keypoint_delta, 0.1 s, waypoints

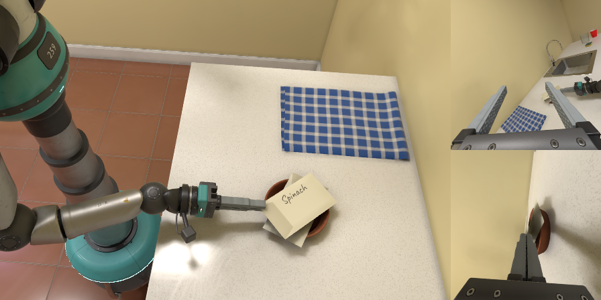R 85 764 375, 99 14 0, -14 99 0, 1. L -43 435 735, 64 7 -76, -72 40 -57, 80. Camera 829, 1 83 56, 100 -1 0

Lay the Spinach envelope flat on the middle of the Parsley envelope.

R500503502506460499495540499 L500500500
